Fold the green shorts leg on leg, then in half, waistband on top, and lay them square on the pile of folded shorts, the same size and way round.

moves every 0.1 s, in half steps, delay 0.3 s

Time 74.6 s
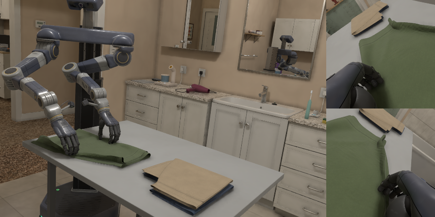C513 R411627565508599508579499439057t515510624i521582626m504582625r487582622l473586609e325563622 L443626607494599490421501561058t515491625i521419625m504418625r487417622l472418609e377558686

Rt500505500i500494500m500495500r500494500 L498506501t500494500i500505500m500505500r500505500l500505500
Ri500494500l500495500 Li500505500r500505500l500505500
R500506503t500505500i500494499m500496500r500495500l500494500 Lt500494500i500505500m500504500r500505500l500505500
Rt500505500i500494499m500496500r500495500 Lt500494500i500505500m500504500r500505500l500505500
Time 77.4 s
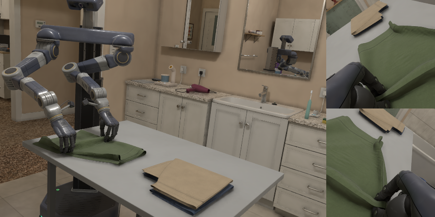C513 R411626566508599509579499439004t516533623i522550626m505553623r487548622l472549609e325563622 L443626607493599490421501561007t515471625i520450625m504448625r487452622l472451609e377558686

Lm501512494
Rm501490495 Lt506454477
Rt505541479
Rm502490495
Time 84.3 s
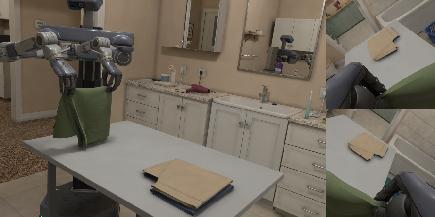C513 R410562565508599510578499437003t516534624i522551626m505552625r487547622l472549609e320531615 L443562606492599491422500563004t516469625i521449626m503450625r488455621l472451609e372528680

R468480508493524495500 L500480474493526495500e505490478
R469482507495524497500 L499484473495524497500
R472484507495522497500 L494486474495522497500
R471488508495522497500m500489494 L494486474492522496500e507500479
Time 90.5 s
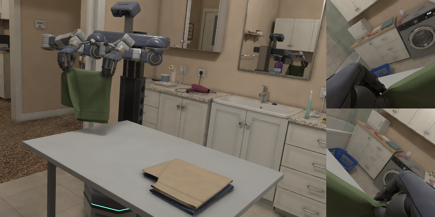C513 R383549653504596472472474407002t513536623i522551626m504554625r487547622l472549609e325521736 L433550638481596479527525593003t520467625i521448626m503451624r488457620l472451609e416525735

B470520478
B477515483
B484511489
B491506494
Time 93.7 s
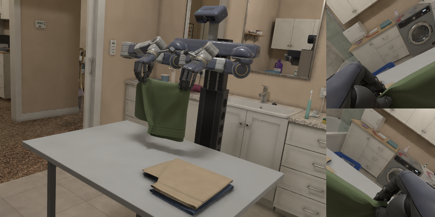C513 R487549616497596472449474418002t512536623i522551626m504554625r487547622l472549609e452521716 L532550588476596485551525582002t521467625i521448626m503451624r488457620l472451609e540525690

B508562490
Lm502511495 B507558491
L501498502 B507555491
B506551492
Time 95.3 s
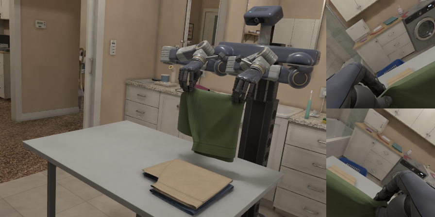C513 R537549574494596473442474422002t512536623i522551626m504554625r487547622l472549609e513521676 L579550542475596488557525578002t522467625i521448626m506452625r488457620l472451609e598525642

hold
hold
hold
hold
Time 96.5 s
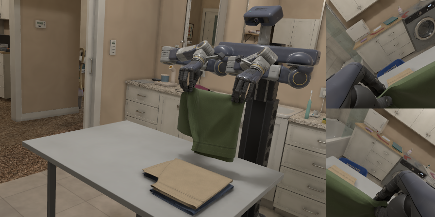C513 R536549574495596472442474422002t512536623i522551626m504554625r487547622l472549609e513521676 L579550543475596487557525578002t522467625i521448626m506452625r488457620l472451609e599525642

hold
hold
hold
hold
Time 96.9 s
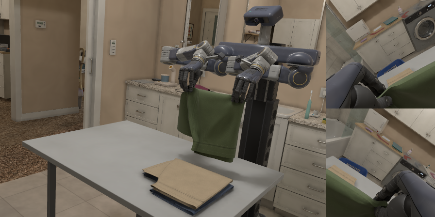C513 R536549574495596472442474422002t512536623i522551626m504554625r487547622l472549609e513521675 L579550543475596487557525578002t522467625i521448626m506452625r488457620l472451609e599525642

hold
hold
hold
hold
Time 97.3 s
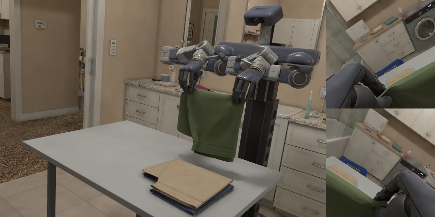C513 R536549574495596472442474422002t512536623i522551626m504554625r487547622l472549609e513521675 L579550543475596487557525578002t522467625i521448626m506452625r488457620l472451609e599525642

hold
hold
hold
hold
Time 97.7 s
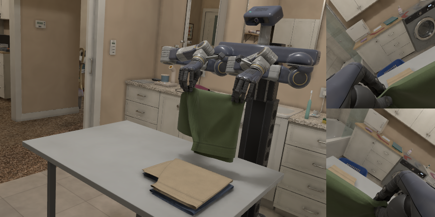C513 R536549574495596472442474422002t512536623i522551626m504554625r487547622l472549609e513521675 L579550543475596487557525578002t522467625i521448626m506452625r488457620l472451609e599525642

hold
hold
hold
hold
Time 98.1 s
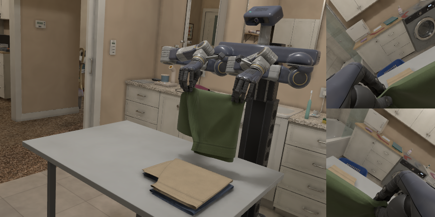C513 R536549574495596472442474422002t512536623i522551626m504554625r487547622l472549609e513521676 L579550543475596487557525578002t522467625i521448626m506452625r488457620l472451609e599525642

hold
hold
hold
R501500494498500501500 L502496496498500501500
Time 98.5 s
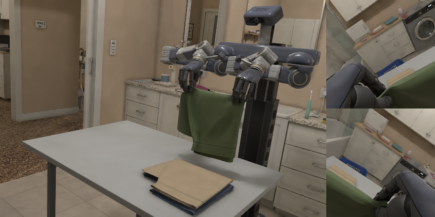C513 R536549574495596472442474422002t512536623i522551626m504554625r487547622l472549609e513521676 L579550543475596487557525578002t522467625i521448626m506452625r488457620l472451609e599525642

R497500487497498502500 L498494491496498501500
R495500484497500502500 L494496487494498502500
R493498485497500502500 L493498482495500504500
R493498482495500504500 L494498479497502505500
R494498479495500504500 L492498481
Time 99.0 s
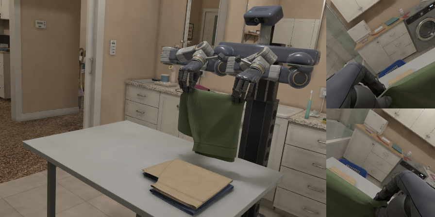C513 R536549572494596471443473422002t512536623i522551626m504554625r487547622l472549609e513521675 L578549541475596485557527578002t522467625i521448626m506452625r488457620l472451609e599525641

R491498476495502504500 L491498476495500504500
R488498476494502505500 L489498473494500505500
R486498473494500505500e503502488 L488498472494500505500e495504478
R488498472494500505500e503502485 L486498470494502505500e497502477
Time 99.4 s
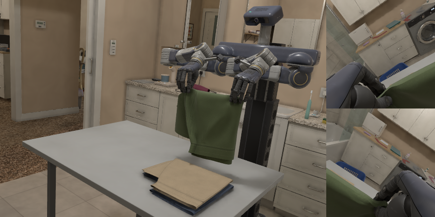C513 R533549568492594468444469423002t512536623i522551626m504554626r487547622l472549609e514523673 L575549537472595483557530577002t522466625i521448626m506452625r488457620l472451609e598526638

R485498468492502506500e503506482 L484498467492502506500e497506474
R484500467492502506500e503512482 L484500464492500506500e495510471
R484498464492500506500e505512478 L483500463492500506500e493510469
R483498463492500506500e505510478 L482500461492500506500
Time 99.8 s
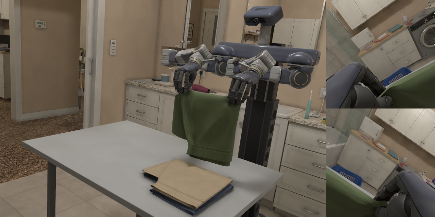C513 R530549561488593464444464425002t512536623i522551626m504554626r487547622l472549609e514523670 L572549530469593479556536575002t522466625i521448626m506452625r488457620l472451609e597527634

R480500462492502506500e507508477 L480498459492500506500
R479500461491502507500e507510477 L480498459491502507500
R479498461491502507500 L478498459491502507500
R479498461492502506500 L478498459491500507500
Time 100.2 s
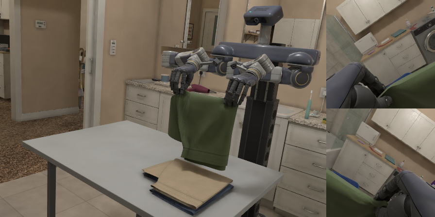C513 R525550553484590459446458428002t512536623i522551626m504554626r487547622l472549609e515525666 L567550521465590474555542572002t522466625i521448626m506451625r488457620l472451609e597529628

R479500461492500506500 L479500458491500507500
R479498461491500507500m501487493 L479500458491500507500
R479500461491502507500e510510474 L479500461492500506500e504508461
R479500461489502506500e512508473 L479498461492502506500e506504462
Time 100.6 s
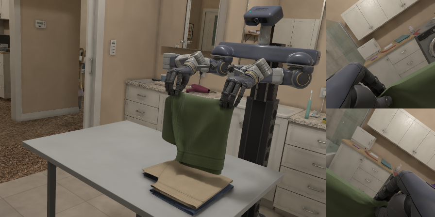C513 R519550543479587454447451431002t512536623i522552626m504554626r487547622l472549609e517528660 L561550511460586468553550569002t522466625i521448626m506451625r488457620l472451609e597532620

R479500461491500507500 L478498459492502509500e508508458
R479502461491500507500 L478502459492500509500e509512460
R477502462491502507500 L478504459491500507500e510516458
R478502463492502506500 L479502461491500507500e512514460
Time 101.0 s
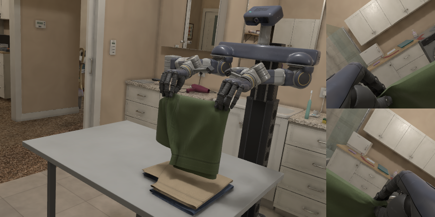C513 R514550534475582449449444435002t513536623i522552626m507554626r487547622l472549609e519530655 L555550502456582464551556565002t522466625i521448626m506451625r488457620l472451609e597535613

R478502463492500506500 L477502462492500506500e513510459
R478502463492500506500 L478502463492502506500e515508455
R480504465492502506500 L480504465492502506500
R482502468492502506500 L481502467492500506500
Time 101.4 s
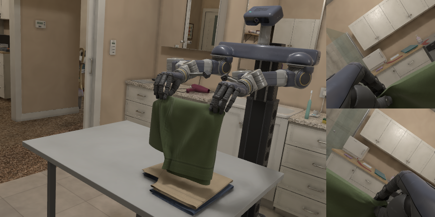C513 R508551525471578444451438438002t513536623i522552626m508554626r487547622l472549609e522532649 L549551492452578459548562561002t522466625i521447626m506451625r488457620l472451609e599537604

R482502471492500506500 L482502468493500508500
R483502472492500506500 L483500472493500508500
R486502476494502505500 L486502476494500505500
R485500478494502505500 L487502477494500505500
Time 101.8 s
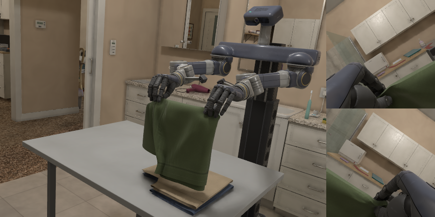C513 R503552517467574441454433442002t513536623i522552626m508554626r487547622l472549609e526535643 L544552484449573455546567558002t522466625i521447626m506451625r488457620l472451609e603539596

R487500480 L488500479494500505500
R488502482495500504500 L489500480495500504500
R490500485495500504500 L491500482497500502500
R493500488495500504500 L492498486497500502500
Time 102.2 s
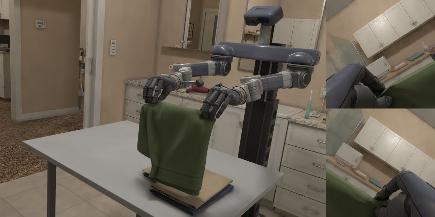C513 R499553511465570438456429445002t513536623i522552626m508554626r487547622l472549609e531537637 L540553478446570453544571555002t522466625i521447626m506451625r488457620l472451609e606541588

R494498489 L494498489495500504500
R494500492497500502500 L497498493
L500500497
hold
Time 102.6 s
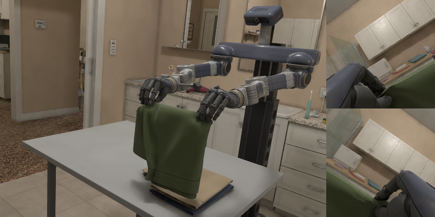C513 R496554506463567436458427447002t513536623i522552626m508555626r487547622l472549609e536538633 L537554473445567451543573553001t522466625i521447626m506451625r488457620l472451609e611541581

hold
hold
hold
hold
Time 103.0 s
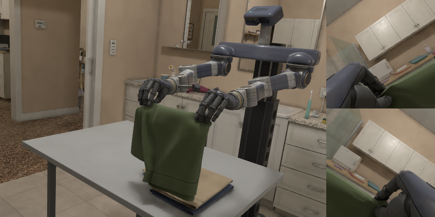C513 R495554505463567435458426448002t513536623i522552626m508555626r487547622l472549609e538539630 L536554472444567450542574552001t522466625i521447626m506451625r488457620l472451609e613541578

R502496506
hold
R501496507
hold
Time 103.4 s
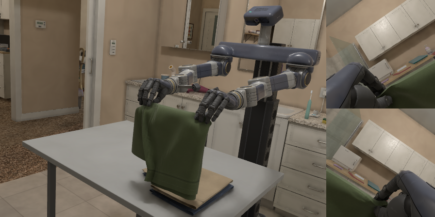C513 R495554505463567435458426448002t513536623i522552626m508555626r487547622l472549609e538539630 L536554472444567450542574552001t522466625i521447626m506451625r488457620l472451609e613541579

hold
hold
hold
hold
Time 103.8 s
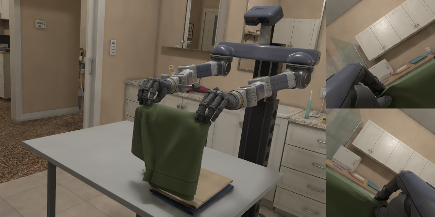C513 R495554506463567435458426448002t513536623i522552626m508555626r487547622l472549609e537539631 L536554472444567450542574552001t522466625i521447626m506451625r488457620l472451609e613541579

hold
hold
hold
hold
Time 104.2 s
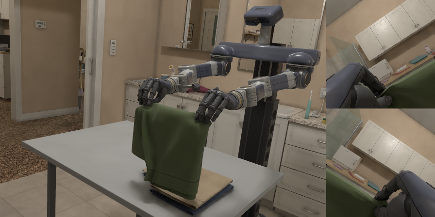C513 R495554506463567435458426448002t513536623i522552626m508555626r487547622l472549609e537539631 L536554472444567450542574552001t522466625i521447626m506451625r488457620l472451609e613541579

hold
hold
hold
hold
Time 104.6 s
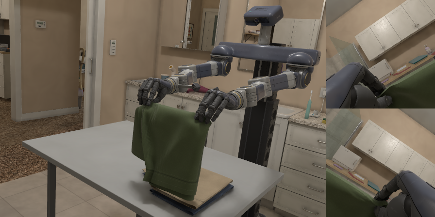C513 R495554506463567435458426448002t513536623i522552626m508555626r487547622l472549609e538539631 L536554472444567450542574552001t522466625i521447626m506451625r488457620l472451609e613541579

hold
hold
hold
hold
